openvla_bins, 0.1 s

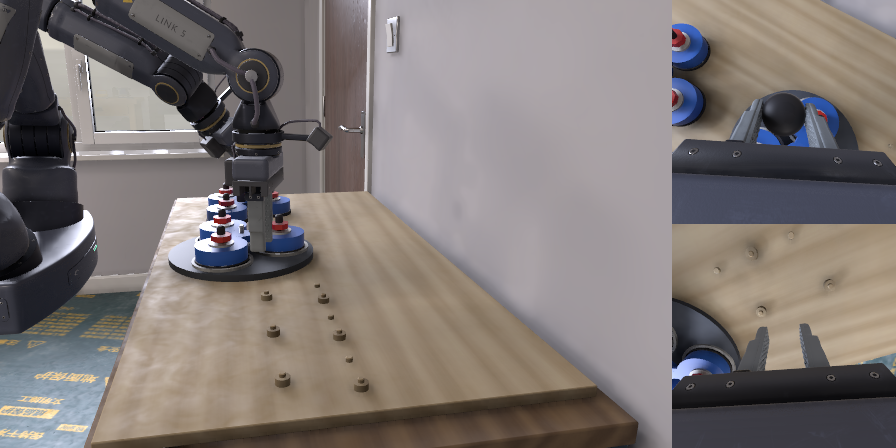R -106 20 789, -1 96 27, -9 27 -96, 35. L -154 -105 1071, 52 63 57, 59 22 -78, 46. Base. Camera 358, 0 -96 -27

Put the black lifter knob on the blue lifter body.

128 128 128 128 128 128 81 122 133 115 128 128 128 85 128 128 128
